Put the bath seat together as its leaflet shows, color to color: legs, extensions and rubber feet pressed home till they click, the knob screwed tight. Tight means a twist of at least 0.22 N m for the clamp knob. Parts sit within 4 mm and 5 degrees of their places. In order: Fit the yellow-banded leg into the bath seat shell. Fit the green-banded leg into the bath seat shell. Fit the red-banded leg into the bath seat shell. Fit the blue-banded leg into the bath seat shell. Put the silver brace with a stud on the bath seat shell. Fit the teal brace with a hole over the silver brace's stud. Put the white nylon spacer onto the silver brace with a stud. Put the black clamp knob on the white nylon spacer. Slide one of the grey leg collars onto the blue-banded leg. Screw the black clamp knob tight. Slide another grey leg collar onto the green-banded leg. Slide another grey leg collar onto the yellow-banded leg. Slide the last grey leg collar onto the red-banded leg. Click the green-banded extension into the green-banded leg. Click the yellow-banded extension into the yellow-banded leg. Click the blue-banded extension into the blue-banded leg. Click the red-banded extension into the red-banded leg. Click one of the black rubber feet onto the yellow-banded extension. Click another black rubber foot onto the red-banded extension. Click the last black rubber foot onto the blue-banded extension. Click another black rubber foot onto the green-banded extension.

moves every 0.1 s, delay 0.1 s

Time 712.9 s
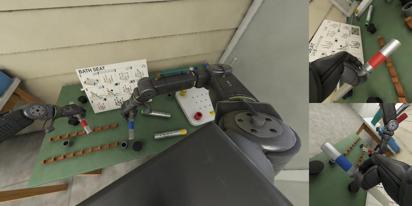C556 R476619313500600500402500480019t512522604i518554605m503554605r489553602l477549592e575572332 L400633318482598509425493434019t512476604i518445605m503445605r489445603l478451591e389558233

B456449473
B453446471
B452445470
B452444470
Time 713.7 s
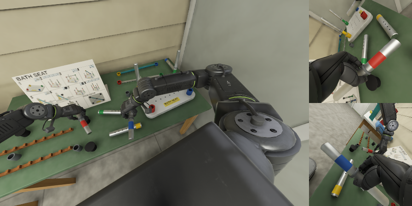C556 R475619313500600500402500480019t512522604i518554605m503554605r489553602l477549592e570572333 L399633318482598509425492434019t512476604i518445605m503445605r489445603l478451591e385558232

B462455476
B466460478
B471465481
B476471484
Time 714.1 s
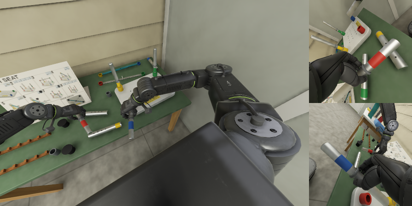C556 R475619313500600500402500480019t512522604i518554605m503554605r489553602l477549592e573572333 L399633318482598509425492434019t512476604i517445605m503445605r489445603l477451591e387558233

B481477488
B487485492
B494492496
hold
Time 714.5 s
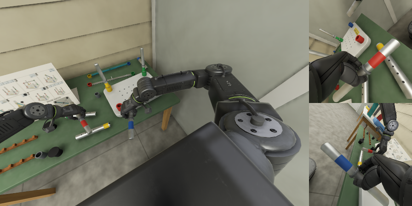C556 R475619313500600500402500480019t512522604i518554605m503554605r489553602l477549592e570572334 L399632318482598509425492434019t512476604i517445605m503445605r489445603l477451591e384558233

hold
hold
hold
hold
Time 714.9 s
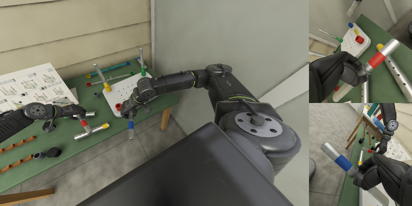C556 R475619313500600500402500480019t512522604i518554605m503554605r489553602l477549592e571572333 L399633318482598509425493434019t512476604i517445605m503445605r489445603l477451591e386558232

hold
Lt499473489m501509497l500499501
Rt501528489i499485495m501492497
hold
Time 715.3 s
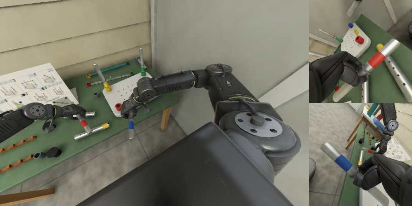C556 R475619313500600500402500480019t512522604i518554605m503554605r489553602l477549592e571572333 L399633318482598509425493434019t512476604i517445605m503445606r489445603l477450591e385558233

hold
R502498506503502502500 L504496500504500503500
R503497516507504505500 L508494502508501506500
R504496533512507508500 L516488505513502511500
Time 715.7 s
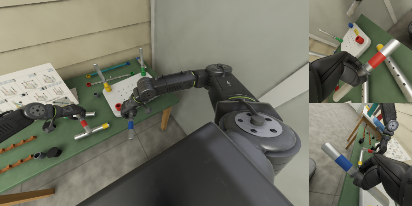C556 R475619314499600501402500481019t513522604i517554605m504554605r489553602l477549592e572572333 L400632318481598511425493434019t512476604i517445605m503445606r489445603l477450592e385558232

R506494549516509510500 L524483508517502514500
R506493562519511510500 L530478512520503515500
R507492570519512510500 L535476513521503515500
R507492572519512509500 L538475515521504515500
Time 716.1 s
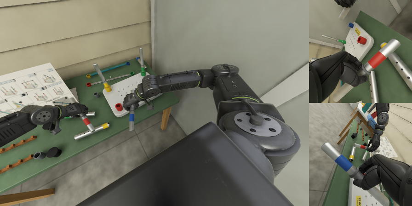C556 R476618332490597520401491491019t513522604i516554605m504554605r489553602l477549592e578571331 L407627322466589530425493434019t512476604i517445605m503445606r489445603l477450592e384554231

R507491573519512508500 L539475515522503516500
R507491573518512506500 L538474517523503516500
R506491574518513505500 L537474517523503516500
R506492574517514504500e495501502 L536475518523503516500
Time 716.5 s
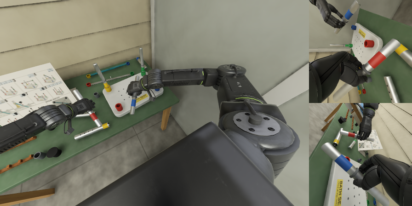C556 R478615352486592537401485500019t513522604i516554605m504554605r489553602l477549592e581571330 L417620327455576547424494436019t512476604i517445605m503445606r489445603l477450592e385561231

R505492574517514503500e490501504 L536477517523502517500
R505492574516514502500 L536478517523502517500
R505491574516515500500 L536479517523502517500
R504491573515515499500 L536482517523503516500
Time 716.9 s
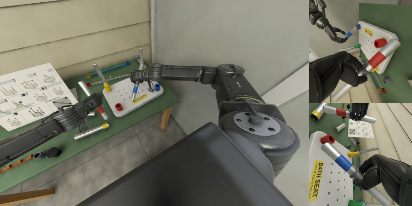C556 R479613376490584553402481511019t513522604i517554605m504554605r489553602l477549592e577571332 L427612333445554564423496437019t512476604i517445605m503445606r489445603l477450592e389570235

R504492570514516498500 L535485516522503516500e519527522
R503493557513514497500 L534489515521503516500
R502494542510512497500 L531492514520502516500
R501496524507508498500 L527497512519502514500
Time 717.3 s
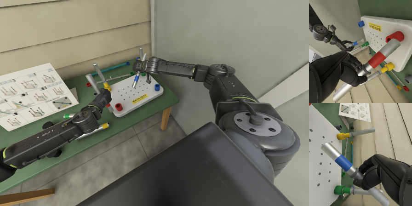C556 R481611399502575566405481525019t513522604i517554605m504554605r489553602l477549592e570573333 L439607340439525576422496438019t512476604i517445605m503445606r489445603l477450592e394579242

L523501510517502512500
L518506507514502510500
L513510505511502509500t498473489r501506498l500499500
L508512503508501507500
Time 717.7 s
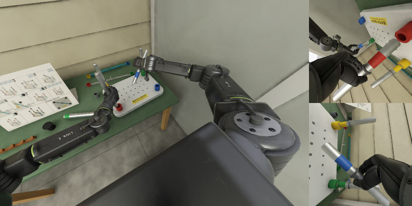C556 R481610402505573568406481528019t513522604i517554605m504554605r489553602l477549592e568574334 L444607343439507579421497439019t512476604i517445605m503445606r489445603l477450592e400586245

L505512501506501505500
R500499499
hold
hold
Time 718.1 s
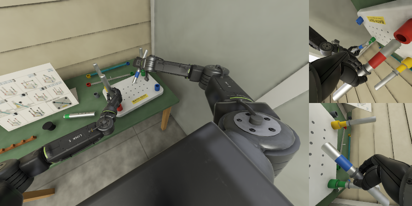C556 R481610402505573568406481528019t513522604i517554605m504554605r489553602l477549592e568574334 L446610344439498580420497439019t512476604i517445605m503445606r489445603l477449592e402589245

hold
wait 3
R499498498 L499499498
hold
hold
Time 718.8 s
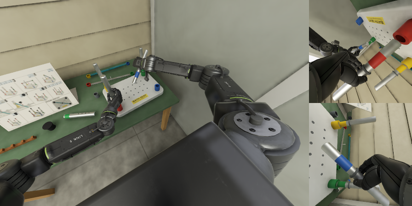C556 R481610402505573568406481528019t513522604i517554605m504554605r489553602l477549592e567574334 L446611344440498580420497440019t512476604i517445605m503445606r489445603l477449592e402589245

L499499499
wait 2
L501502500502500500500
L502505500503500500500
L502508500
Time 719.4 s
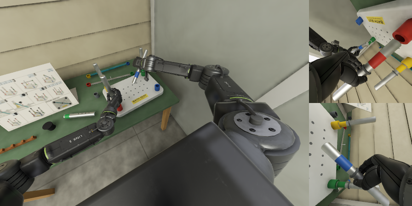C556 R481610402505573568406481528019t513522604i517554605m504554605r489553602l477549592e567574334 L446611344440497580420497440019t512476604i517445605m503445606r489445603l477449592e402590244

L501510499
L500512499
L500511499e503503501
L500509499e502502502
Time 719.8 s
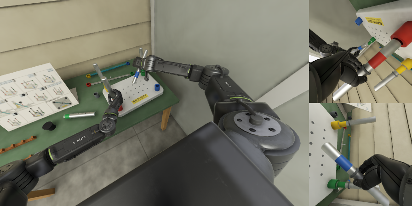C556 R481610402505573568406481528019t513522604i517554605m504554605r489553602l477549592e567574334 L446614344440496580420498440019t512476604i517445605m503445606r489445603l477449592e404592244

hold
hold
hold
hold
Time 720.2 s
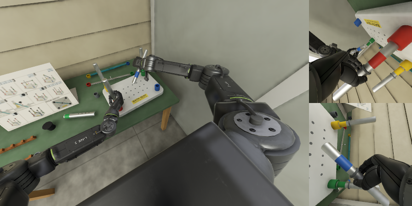C556 R481610402505573568406481528019t513522604i517554605m504554605r489553602l477549592e567573334 L446616344440496580420498440019t512476604i517445605m503445606r489445603l477449592e404592245

L500509499t501466484i500517493m501511495r501507498l500501500
L500519499t501465483i500518493
L500523498
L500521498t502465482
L499516498
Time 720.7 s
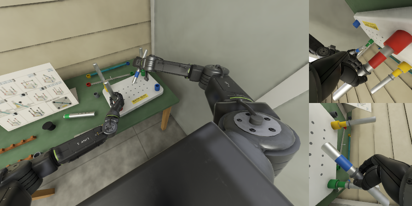C556 R481610402505573568406481528019t513522604i517554605m504554605r489553602l477549592e567573334 L446621344440496580420498440018t512476604i518445605m504445605r489445603l477449592e406595244

L499514499
L500512499
L500514499
L500513499
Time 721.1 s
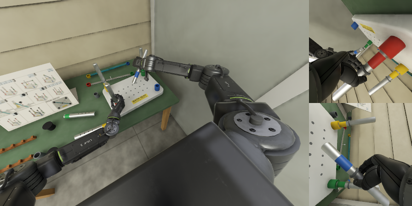C556 R480610402505573568406481528019t513522604i517554605m504554605r489553602l477549592e567574334 L446624344440495580420499439018t509476604i517445605m504445605r489445603l476449592e407596245

hold
Lt510463481i500519492r501507498
hold
hold
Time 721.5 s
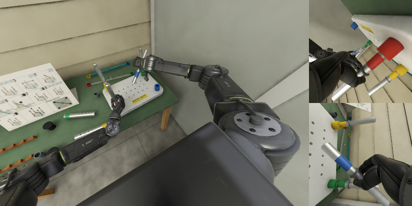C555 R480610402505573568406481528019t513522604i517554605m504554605r489553602l477549592e567574335 L446625345439495579420499439018t507476604i516445605m504445605r489445603l476449592e407597245

L500504498
L500500498
L500496498e496495501
L500493498e496494501
L500493498e497494502
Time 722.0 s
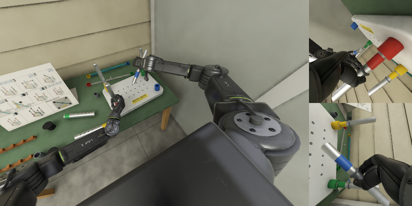C556 R480610402505573568406481528019t513522604i517554605m504554605r489553602l477549592e567574334 L446624344439496580420499439018t509476604i517445605m504445605r489445603l477449592e407596244

hold
hold
Lt506464481m499512495
hold
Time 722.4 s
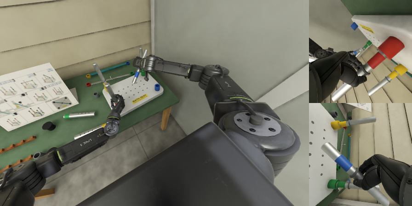C556 R481610402505573568406481528019t513522604i517554605m504554605r489553602l477549592e568573333 L446624344440496580420498439018t511476604i518445605m505445605r490445603l477449592e407595244

hold
hold
Lt502480493i499510497m500506498r500503499
Lt500501500i500501500m501500500r500501500
Li500499500m500499500r500499500l500499500
